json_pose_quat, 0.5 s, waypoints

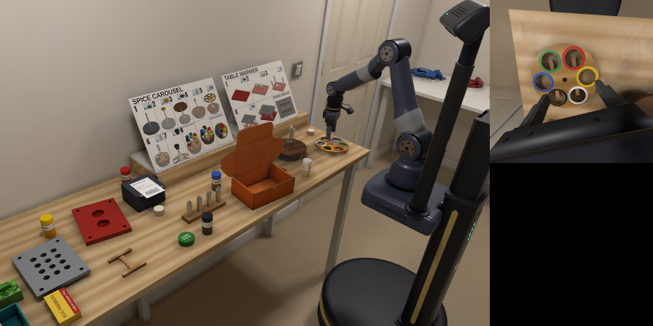R 482 -75 80, -5 -1 -100, -34 94 0, 90. Base. Camera -407 1464 902, 59 -63 -50, -71 -70 5
{"arm": {"position": [0.482, -0.075, 0.080], "rotation": [0.025, 0.175, -0.984, 0.003], "gripper": 0.090}, "base": [0.000, 0.000, 0.000]}

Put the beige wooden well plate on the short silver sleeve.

{"arm": {"position": [0.475, -0.092, 0.050], "rotation": [0.004, 0.095, -0.995, 0.000]}}
